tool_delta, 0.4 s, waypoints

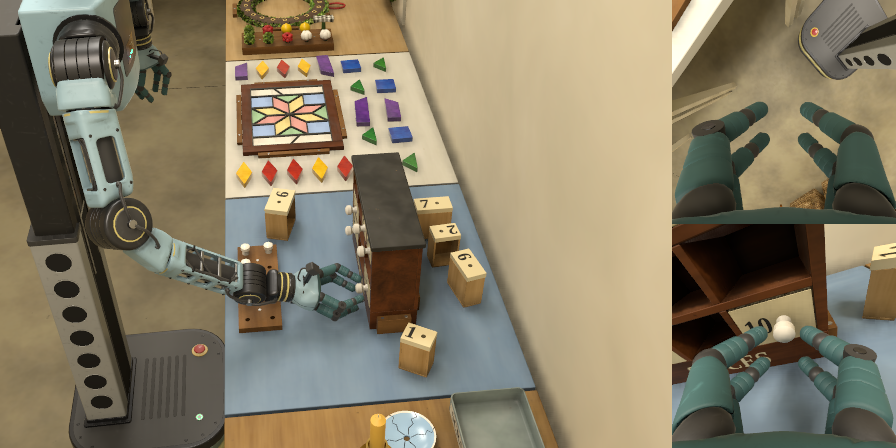R 33 1155 1164, 95 27 16, 8 26 -96, 31, tips 19 -24 131, 19 23 131, -19 23 131, -19 -23 131. L -498 1079 1854, 8 99 -6, -62 0 -78, 30, tips 19 23 131, 19 -23 131, -19 -23 131, -19 23 131. Base. Camera 1215, 0 64 77, 100 0 0

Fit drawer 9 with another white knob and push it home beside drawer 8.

R481488437513468493501t500500500i500500500m500500500r500501499 L500500500500500500501t500500500i500500500m500500500r500500500
